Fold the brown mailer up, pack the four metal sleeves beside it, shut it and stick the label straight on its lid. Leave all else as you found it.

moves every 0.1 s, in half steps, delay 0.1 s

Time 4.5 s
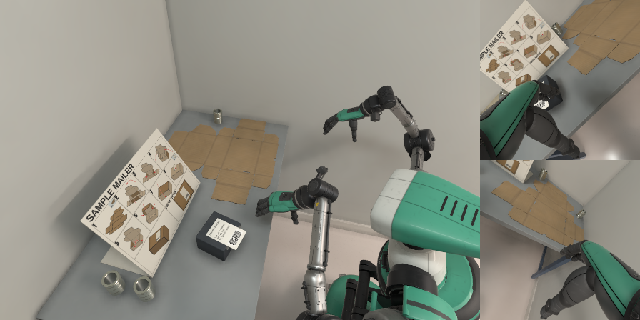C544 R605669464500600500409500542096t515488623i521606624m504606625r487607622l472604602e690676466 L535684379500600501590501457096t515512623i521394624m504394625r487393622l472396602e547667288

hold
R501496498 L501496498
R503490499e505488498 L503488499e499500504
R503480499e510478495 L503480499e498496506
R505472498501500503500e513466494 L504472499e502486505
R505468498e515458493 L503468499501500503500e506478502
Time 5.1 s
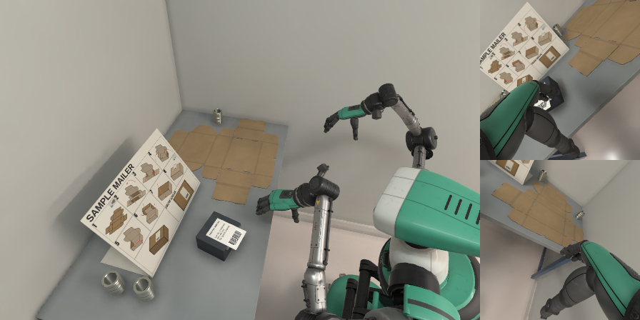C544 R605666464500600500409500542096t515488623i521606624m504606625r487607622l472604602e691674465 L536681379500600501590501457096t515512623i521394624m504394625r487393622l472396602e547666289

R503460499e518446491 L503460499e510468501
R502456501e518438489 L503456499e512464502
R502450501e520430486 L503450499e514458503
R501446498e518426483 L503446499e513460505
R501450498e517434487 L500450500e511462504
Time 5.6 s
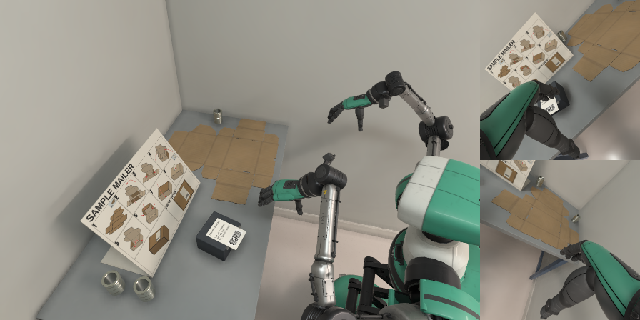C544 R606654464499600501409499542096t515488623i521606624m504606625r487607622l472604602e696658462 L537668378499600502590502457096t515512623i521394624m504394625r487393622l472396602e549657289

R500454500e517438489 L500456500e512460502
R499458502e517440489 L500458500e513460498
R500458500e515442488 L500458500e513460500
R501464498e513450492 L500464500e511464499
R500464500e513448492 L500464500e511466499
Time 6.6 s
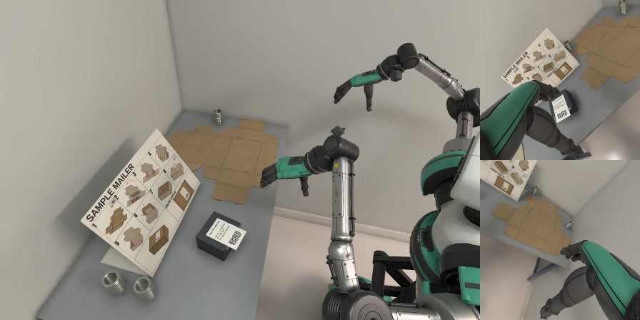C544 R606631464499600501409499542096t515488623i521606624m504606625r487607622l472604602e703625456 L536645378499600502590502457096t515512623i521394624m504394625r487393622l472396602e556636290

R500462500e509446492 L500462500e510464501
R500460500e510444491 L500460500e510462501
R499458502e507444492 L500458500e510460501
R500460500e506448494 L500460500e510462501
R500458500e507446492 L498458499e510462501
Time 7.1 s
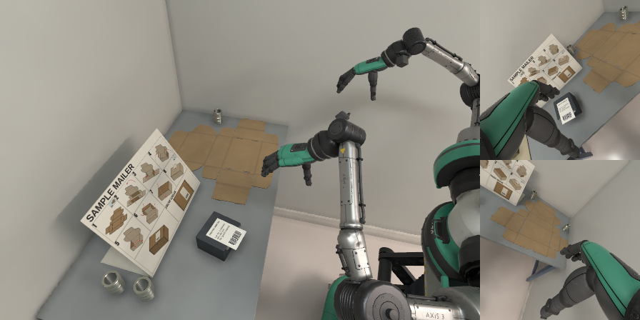C544 R606619464499600501409499542096t515488623i521606624m504606625r487607622l472604602e705607453 L536633379499600502590502457096t515512623i521394624m504394625r487393622l472396602e560624290

R500458500e505446491 L498460499e510462501
R500462500e504450493 L500464500e508464503
R500460500e504450495 L500462500e509464505
R499458502e504448495 L500458500e509462505
R499456502e504446495 L500456500e509460503
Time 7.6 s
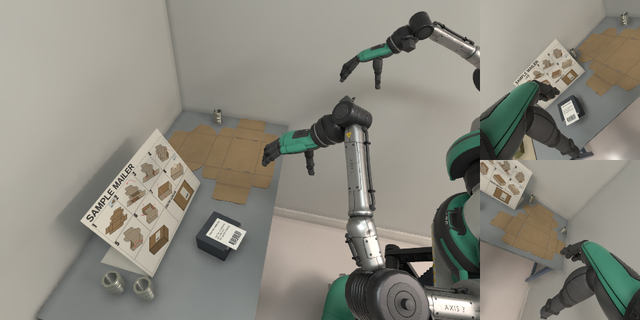C544 R605609464499600501409499542096t515488623i521606624m504606625r487607622l472604602e706595451 L536623379499600502590502457096t515512623i521394624m504394625r487393622l472396602e561616291

R500456500e502446494 L500456500e507460504
R498456499e502446494 L500456500500500500500e507460504
R498456499e502448494 L498458499e507462504
R500458500e501450496 L498458499e506464506
R500458500e501452496 L500460500e506464506
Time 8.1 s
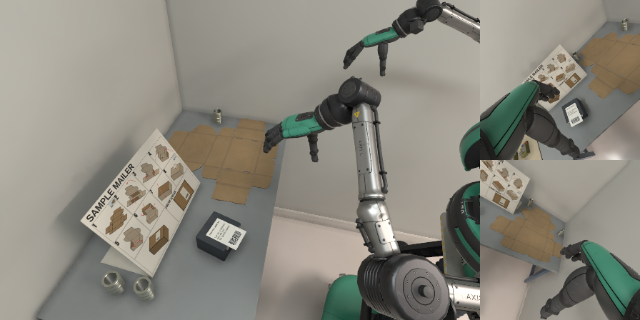C544 R605597464499600501409499542096t515488623i521606624m504606625r487607622l472604602e707581450 L536612379499600501590502457096t515512623i521394624m504394625r487393622l472396602e564605292

R499458502e499452497 L499460502e504464506
R500460500e499454497 L500462500498500499500e504466506
R500462500500500500500e501456498 L500462500e504468508
R500466500e500458500 L500466500e502472505
R498472499e501460503 L500472500e501476503
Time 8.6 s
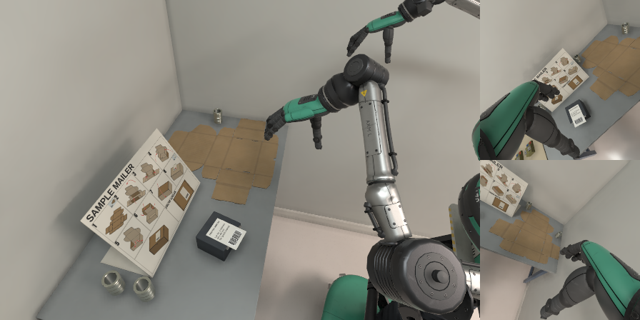C544 R605587464500600500409499542096t515488623i521606624m504606625r487607622l472604602e708568449 L536601379499600501590501457096t515512623i521394624m504394625r487393622l472396602e565596293

R498478499e499470502 L500478500
R500486500e499484502 L500486500e500496506
L500496500501500498500e500510506
L499498502e500506506
hold
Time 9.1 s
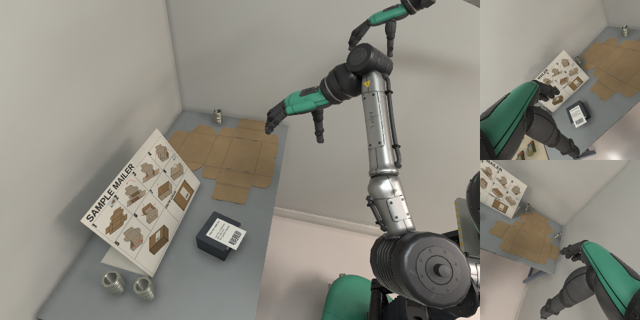C544 R605583464499600500409499542096t515488623i521606624m504606625r487607622l472604602e708562449 L536598379500600501590501457096t515512623i521394624m504394625r487393622l472396602e565593294

R500496500
L501496498
hold
R502500501
R502506505499500497500
R503516510499498497500
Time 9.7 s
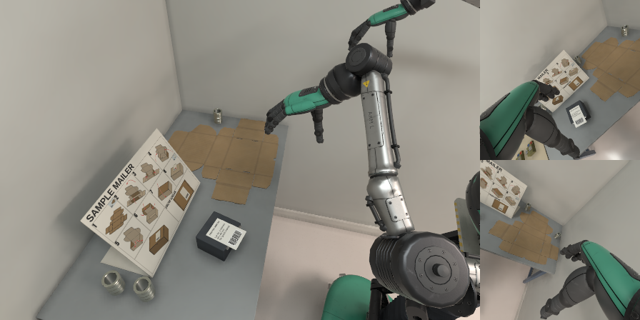C544 R605584465500600500409500542096t515488623i521606624m504606625r487607622l472604602e708562449 L536598379500600501590501457096t515512623i521394624m504394625r487393622l472396602e565594295

R504528514499496497500
R507540517496494499500e504538518
R510552520496492499500e504554525
R511562523497490497500e507560523
R511574523495488496500e505568523
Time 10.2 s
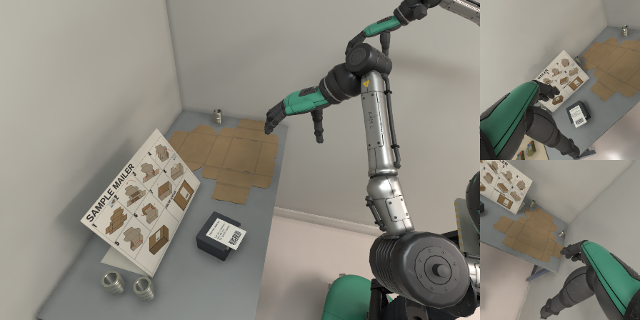C544 R607594469502600498407502537096t515488623i521606624m504606625r487607622l472604602e709570453 L535597379500600501590501457096t515512623i521394624m504394625r487393622l472396602e565593295

R511586518495486496500
R510596514494484498500
R510604508494482498500
R510610497492480497500
R508616488492480499500
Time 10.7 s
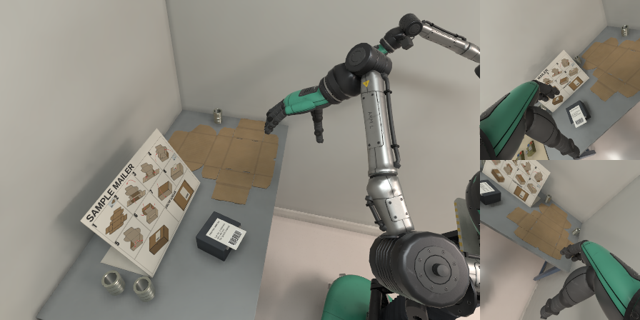C544 R610619473505600493403506523096t515488623i521606624m504606625r487607622l472604602e711592458 L535598379500600501590500457096t515512623i521394624m504394625r487393622l472396602e565593295

R505620479493480502500
R503620467493478502500
R501618454493476502500e500604470
R497614442492476506500e495614458
R492606432493478508500e493614447
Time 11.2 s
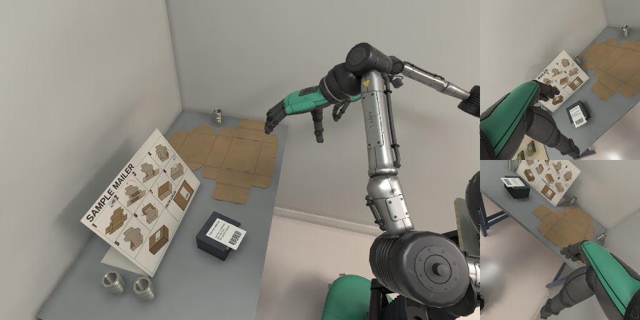C544 R611651464505599487400505503096t515488623i521606624m504606625r487607622l472604602e711622454 L536598379500600501590501457096t515512623i521394624m504394625r487393622l472396602e565593295

R490596425493478508500e492604438
R488588418494480511500e488596430
R485576414494480511500e488588424
R486564413494482513500e485578421
R481552413495482513500e486568419
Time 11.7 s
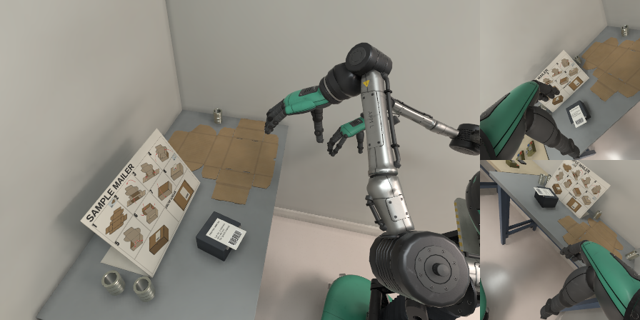C544 R607675444499598481401496484096t515488623i521606624m504606625r487607622l472604602e708649437 L536597379500600501590500457096t515512623i521394624m504394625r487393622l472396602e565593295

R480542415497484514500e484560418
R481532420495488513500e484550418
R481524426495490513500e484540423
R481514432498490512500e484530429
R483510439498492512500e484524435
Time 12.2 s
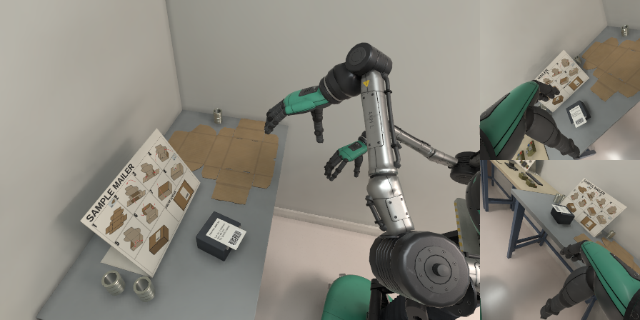C544 R601686420488597477406482471096t515488623i521606624m504606625r487607622l472604602e703666411 L536597379500600501590500457096t515512623i521394624m504394625r487393622l472396602e565593295

R485506451499494510500e486520442
R488502460499496508500e486514453
R490498467498496506500e490510463
R491498476498496506500e492506474
R494500487e495504484
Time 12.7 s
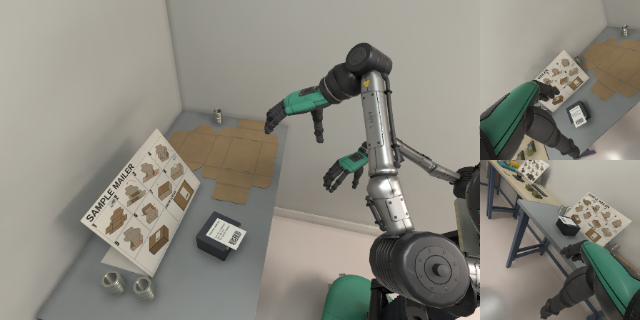C544 R598686410483595475409475467096t515488623i521606624m504606625r487607622l472604602e699669399 L535597379500600501590501457096t515512623i521394624m504394625r487393622l472396602e565593295

R498500495
hold
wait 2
L501502503500502500500
L501514509498508499500
L504534520495520496500e500532517
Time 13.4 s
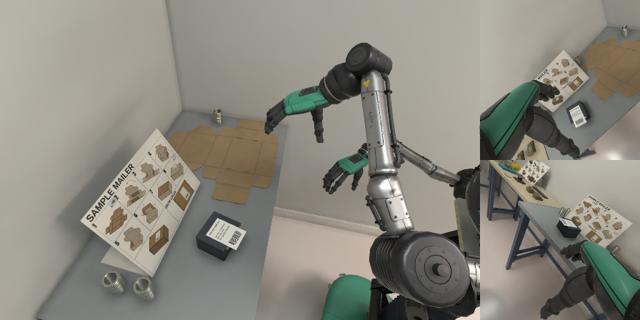C544 R597686409482595475409474467096t515488623i521606624m504606625r487607622l472604602e699670399 L536598379500600501590501456096t515512623i521394624m504394625r487393622l472396602e565594295

L504556531492532493500e502552524
L507578541492544491500e505564529
L512596546493552489500e510576531
L517612550495558490500e520590534
L521624550499560491500e528598535
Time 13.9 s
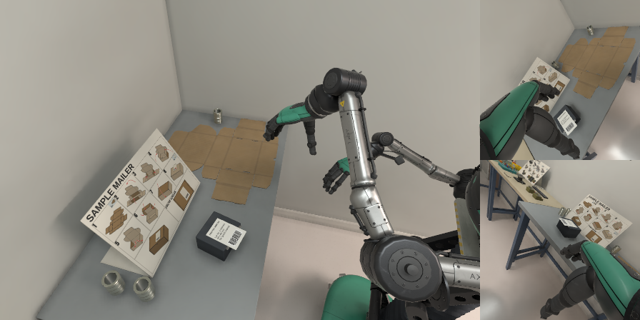C544 R597687409482595475409474467096t515488623i521606624m504606625r487607622l472604602e699670399 L538615387505600493571491430096t515512623i521394624m504394625r487393622l472396602e566607301

L526634547503560491500e540604533
L530640542507558492500e548604527
L534636535511552493500e554596523
L537632528512546496500e557588518
L538618519514538496500e557574513
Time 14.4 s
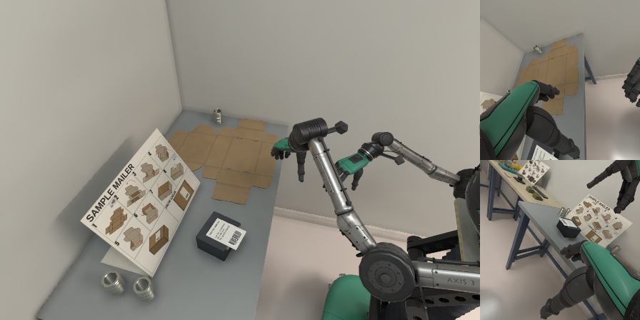C544 R597687409482595475409474467096t515488623i521606624m504606625r487607622l472604602e699670399 L545650399509599492524490403096t515512623i521394624m504394625r487393622l472396602e577633310

L535600514513530498500e552560509
L528578510509522499500e542544506
L521554505506514500500e528528505
L512526502e515514501
L504506501502502501500e504504499
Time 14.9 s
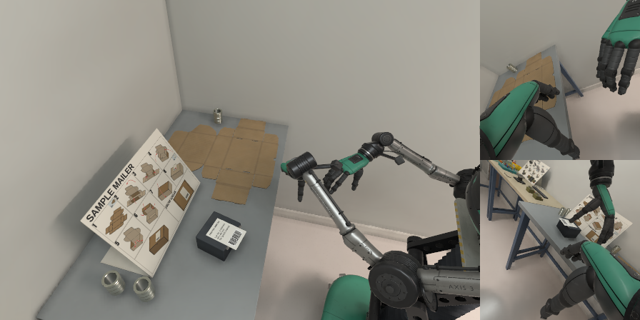C544 R597686409482595475409474467096t515488623i521606624m504606625r487607622l472604602e699669399 L553676403510599499498500400096t515512623i521394624m504394625r487393622l472396602e590648312

hold
hold
hold
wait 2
B502498501
B507493503
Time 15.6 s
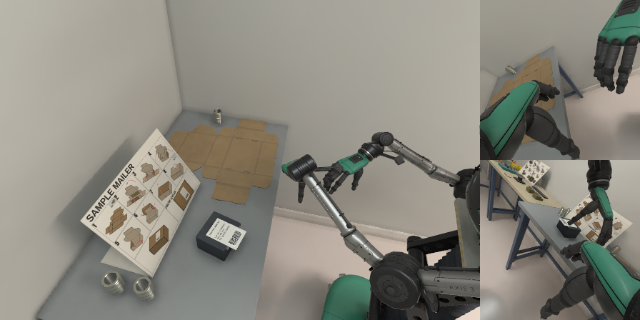C544 R597686409482595475409474467096t515488623i521606624m504606625r487607622l472604602e699669399 L553676403510599500498500400096t515512623i521394624m504394625r487393622l472396602e590648312

B513487506
B518482508
B523477510
B528472512
B532467514
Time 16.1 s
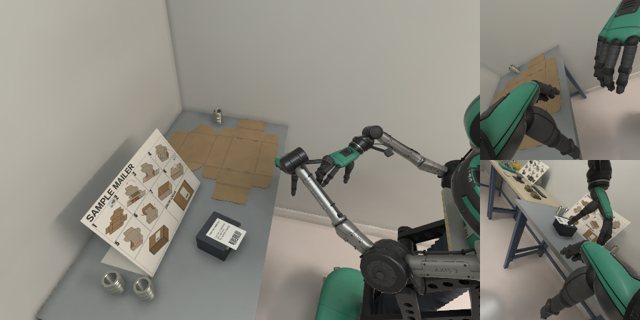C544 R591686419483595475410474465096t515488623i521606624m504606625r487607622l472604602e694669410 L547676412510599500501500400096t515512623i521394624m504394625r487393622l472396602e587648321

B535464516
B538461518
B541459519
B543457519
B544456519
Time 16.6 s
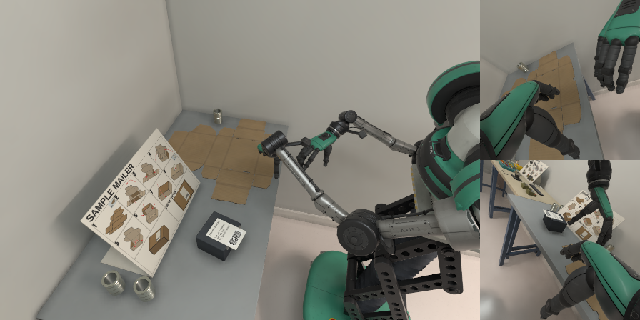C544 R576686442484595473412474459096t515488623i521606624m504606625r487607622l472604602e680669437 L533676432510599501507500400096t515512623i521394624m504394625r487393622l472396602e579648342

B544456520
B544457520
B542458519
B540459518
B538462517
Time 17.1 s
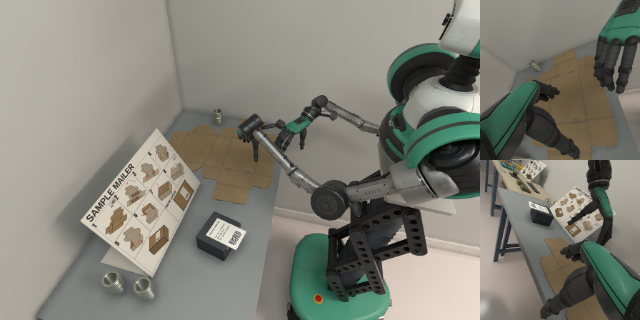C544 R555687468487595472416474452096t515488623i521606624m504606625r487607622l472604602e657669475 L513676455510599502515500401096t515512623i521394624m504394625r487393622l472396602e565648371

B535466515
B530469513
B526473512
B521478510
B516484507
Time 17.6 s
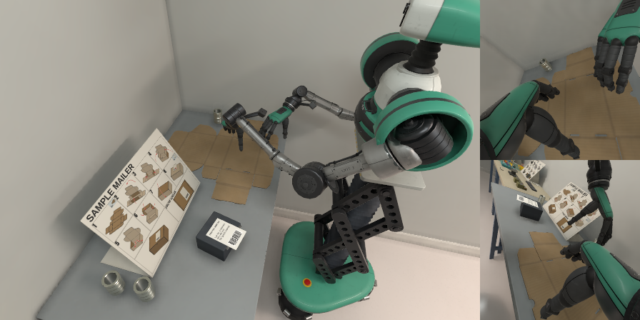C544 R542687483488595471418474448096t515488623i521606624m504606625r487607622l472604602e645669492 L500676467510599502519500402096t515512623i521394624m504394625r487393622l472396602e557648385

B511489505
B506494503
L502498494
hold
hold
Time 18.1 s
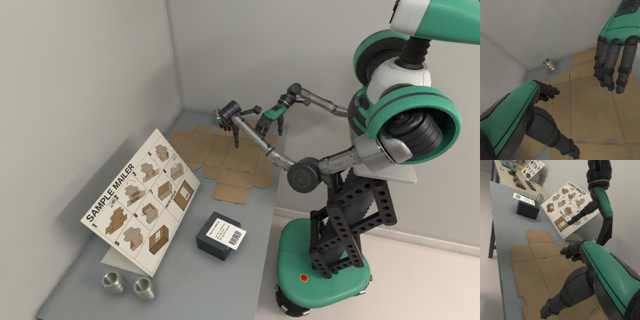C544 R539687486489595471419474447096t515488623i521606624m504606625r487607622l472604602e640669499 L497676470510599502521500402096t515512623i521394624m504394625r487393622l472396602e554648390

hold
hold
hold
hold
hold
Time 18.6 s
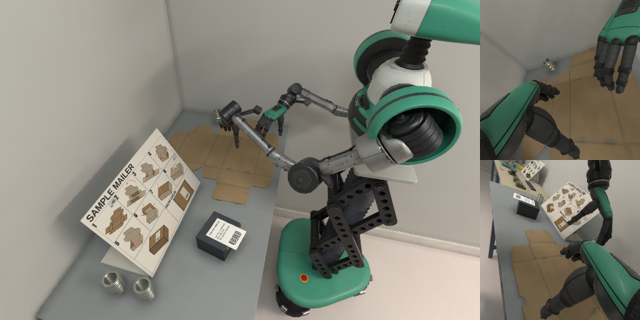C544 R539687486488595471419474447096t515488623i521606624m504606625r487607622l472604602e640669499 L497676470510599502521500402096t515512623i521394624m504394625r487393622l472396602e554648390

hold
Li499500500m500510500r500504501
Li497500500m500534493r500524499l501512505
Li495500500m501555471r501558481l504543504
Li495500500m502549457r502559455l507563481
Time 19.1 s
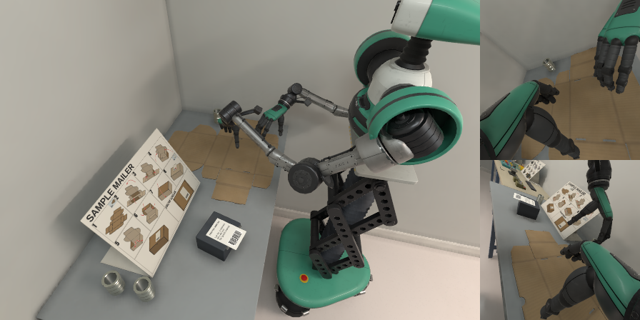C544 R539686486488595472419474447096t515488623i521606624m504606625r487607622l472604602e640669499 L497676470510599502521500402091t515512623i519394624m504418622r487410622l473403606e554648390

Lm502527462r503538450l506550456
Lr501511465l503522458
Lm501503492r501501486l500501475
Lm500500495l500499494
Lm500500496r500500498l501500498
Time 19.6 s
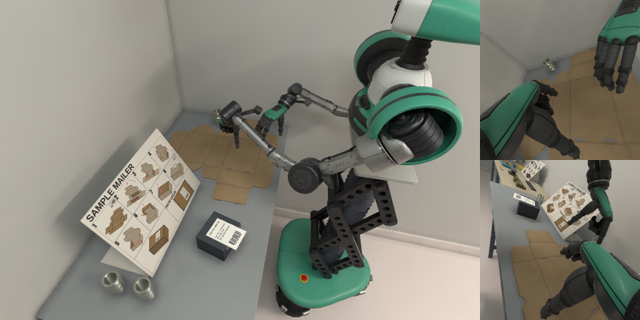C544 R539686486488595472419474447096t515488623i521606624m504606625r487607622l472604602e640669499 L497676470510599502521500402071t515512623i515395624m506457578r490460568l478461562e554648390

Lr500499498l501500498
Lm500500499
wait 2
Rm500498500
Ri498500500m500481499r500489501l500498501
Ri496500500m500456485r500458494l502476507
Ri495500500m502445462r502437467l506446496
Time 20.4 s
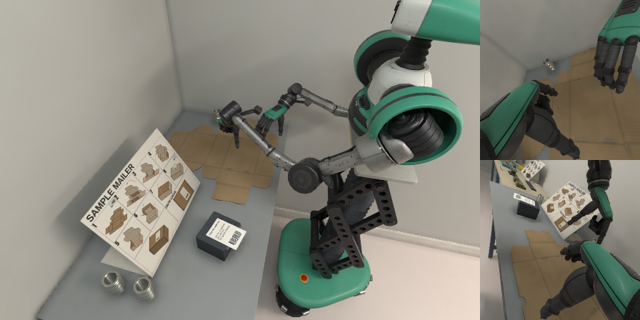C544 R539686486488595472419474447096t515488623i520606624m504594625r487600622l472602603e640669499 L497676470510599502521500402072t515512623i515395624m506457574r490459566l479461560e554648390

Rm502459456r503449447l507439468
Ri498500500m502482469r502476457l505461455
Rl501489465
Rm500499494r500500496l500501484
Rm500500495r500500498l500501494
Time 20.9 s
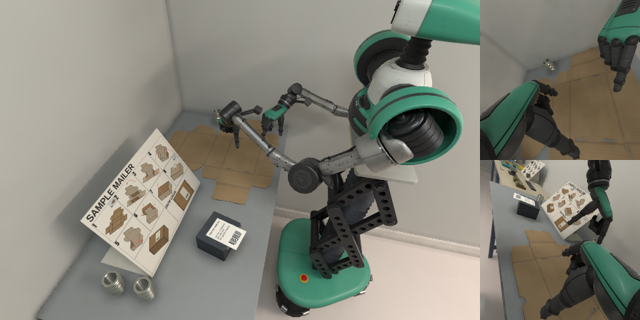C544 R539686486488595472419474447072t515488623i516605624m506544579r490539571l478538564e640669499 L497676470510599502521500402072t515512623i515395624m506457574r490459566l479461560e554648390

Rr500501495l501500497
hold
hold
hold
hold
R515528499t500504501i500497501e528492516 L500538519t500496501i500509502e496496501
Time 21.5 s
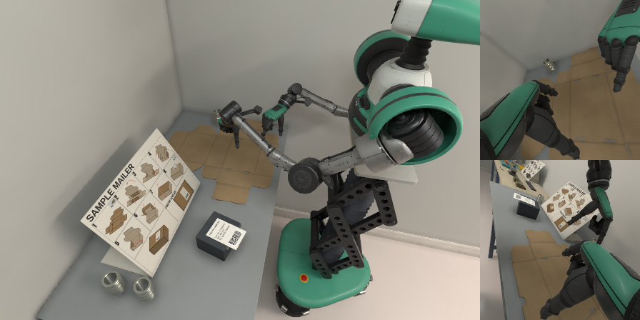C544 R539686486488595472419474447072t515488623i515605624m506544574r490540566l479539560e640669499 L497676470510599502521500402072t515512623i515395624m506457574r490459566l479461560e554648390

R528554497t500509501i500491501e549488517 L502576539t500491502i500515502e499496515
R531566496t500511501i500489501 L502594543t500489501i500516497
R525564496499500502500t500512500i500488499 L502592543t500488500i500512492
R515558499t500511495i500487490 L502588532t500490496i500506492e500492530
R504552499t500512488 L501582522t500490490i500504492e494486519
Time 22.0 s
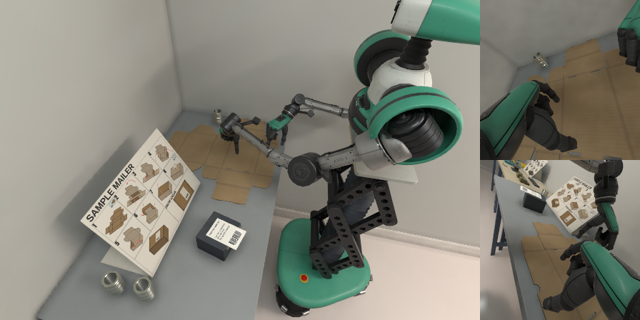C544 R545702486488595471419474447047t515504624i516588623m506544574r490540566l479539560e650667499 L498698480511599502520500402045t515497624i515416618m506457574r490459566l479461560e554647397

R501548498t500505493 L499574510t500490493i500503499e491486514
R501544498t499502495i499498496 L499566504t501483501i502515496m500500498r500500498l500500498e492486512
R500540500t500501499i500498500 L498556499t500501500i500501498m500499500r500500501l500500499e495488515
R500532500t500507498i500494499m500500499r500500498l500500498e499498510 L498546499t500500496i500499500m500499500r500500501e497488520
R500518500t500502499i500499500m501500500r500501500l500500499e502496513 L500526500t500492494i500505500m500500499r500500499l500500499e499492515
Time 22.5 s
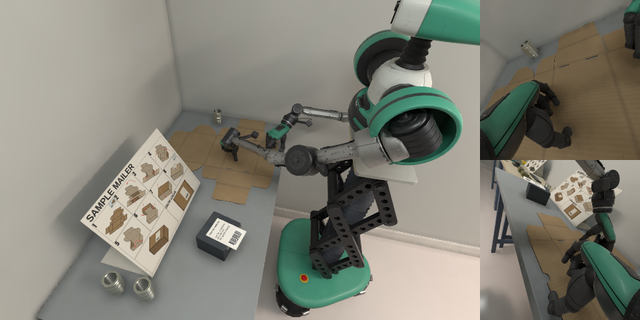C544 R545714485488595471419474448035t515512615i515581615m506544574r490540566l479539560e650668499 L498715482510599502520500402033t516486618i516421614m506456574r490460566l479461559e553643402

Rt500505499i500496498m500500498r500501498l500500498 L500508500t499504497i499497499m500501500r499500500l500500501e499498504
Rt501508499i501493498m500500497r500500497l501500497 Lt500501500i500500499
Ri501492498r500500497 Lt501495500i501505498m500500498r500500498l500499499
Rt500495498i500505500m500500502r500500502l500500502 Lt500503498i500496499m500500501r500500501l500500501
Ri499509500r500500502 L500506500t500500499i500500499m500499500r501500500l501500500
